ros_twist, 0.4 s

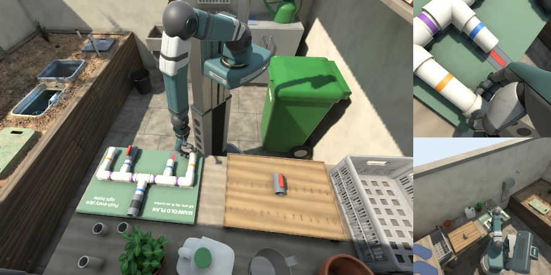R 138 -359 928, 45 40 -80, -60 -53 -60, 35, tips 15 22 124, 24 71 125, 7 71 125. Base. Camera 584 -638 1732, -46 40 -79, 67 74 -2

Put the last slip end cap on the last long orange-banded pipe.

twist: {linear: {x: 0.010, y: -0.012, z: -0.001}, angular: {x: 0.00, y: 0.00, z: 0.00}}
gripper: {position: 0.020}
thumb: {thumb_x: 0.000, thumb_y: 0.000, thumb_z: 0.000}
index: {index_x: 0.000, index_y: 0.000, index_z: 0.000}
middle: {middle_x: 0.000, middle_y: 0.000, middle_z: 0.000}
cmd_vel: {linear: {x: 0.000, y: 0.000}, angular: {z: 0.000}}
